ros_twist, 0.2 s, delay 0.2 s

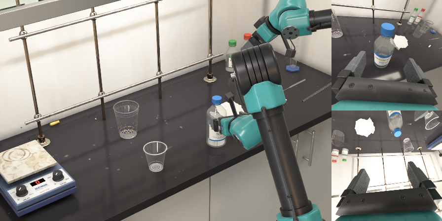R 557 -139 384, 60 16 -78, -26 97 0, 94. L 558 -26 145, 87 -38 -31, -40 -92 -1, 94. Camera -581 1095 1123, 69 -52 -51, -62 -79 -3

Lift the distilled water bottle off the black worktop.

right_twist: {linear: {x: 0.002, y: 0.000, z: 0.001}, angular: {x: 0.00, y: 0.00, z: 0.00}}
right_gripper: {position: 0.094}
left_twist: {linear: {x: 0.001, y: -0.001, z: -0.002}, angular: {x: 0.00, y: 0.00, z: 0.00}}
left_gripper: {position: 0.094}
